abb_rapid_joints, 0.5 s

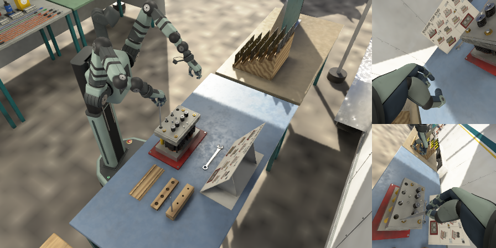R joints 170 -16 -39 115 -70 -27 -23, 424 -184 392, 2 1 -100, 72 69 2, 0, tips 12 33 104, 19 41 104, 4 48 105, -8 36 47. L joints 162 26 15 119 17 -9 -29, 500 205 282, 0 0 -100, -96 29 0, 14, tips 14 -21 90, 14 -59 91, 5 -36 62, -8 -34 56. Torso joints 722. Base. Camera 907 -1173 1428, -22 64 -74, 95 31 -1
T_ROB_R: MoveAbsJ [169.7,-16.3,-39.4,115.3,-70.4,-27.5,-23.3], vmax, fine, tool0;
T_ROB_R: g_MoveTo 0.0;
T_ROB_R: Set_thumb [12.3,32.9,103.8];
T_ROB_R: Set_index [18.7,41.3,103.7];
T_ROB_R: Set_middle [4.4,47.9,105.0];
T_ROB_R: Set_ring [-8.4,36.5,46.5];
T_ROB_L: MoveAbsJ [161.7,26.2,14.5,118.7,17.2,-9.0,-28.6], vmax, fine, tool0;
T_ROB_L: g_MoveTo 13.9;
T_ROB_L: Set_thumb [13.8,-20.9,90.0];
T_ROB_L: Set_index [14.2,-58.5,91.2];
T_ROB_L: Set_middle [5.4,-36.3,62.2];
T_ROB_L: Set_ring [-8.1,-33.8,55.6];
Set_torso [722.5];
Set_base [0.0,0.0,0.0];

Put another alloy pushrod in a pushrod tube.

T_ROB_R: MoveAbsJ [169.2,-18.5,-39.5,117.6,-72.8,-26.4,-25.4], vmax, fine, tool0;
T_ROB_R: Set_thumb [11.1,35.2,103.1];
T_ROB_R: Set_index [18.8,42.1,104.0];
T_ROB_R: Set_middle [5.4,43.6,102.9];
T_ROB_R: Set_ring [-8.4,35.8,47.2];
T_ROB_L: g_MoveTo 13.7;
T_ROB_L: Set_thumb [13.7,-20.9,90.0];
T_ROB_L: Set_index [14.0,-57.7,91.6];
T_ROB_L: Set_middle [5.4,-36.3,62.3];
T_ROB_L: Set_ring [-8.1,-33.8,55.7];
Set_base [-0.2,0.3,0.0];
